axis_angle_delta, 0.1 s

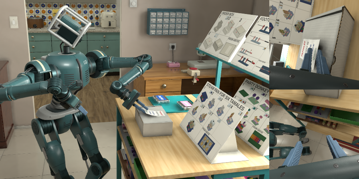R 405 -208 189, -5 67 -74, 99 -5 -11, 62. L 501 170 108, 76 35 -54, -37 -45 -81, 12. Base. Camera 1499 -1056 739, -63 71 -31, 75 67 2

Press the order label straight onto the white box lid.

right position: 0.0 0.0 0.0
left position: 0.0 -0.1 0.0; rotation: 0.36 0.93 0.02 0.1
base: 0.0 0.0 0.0
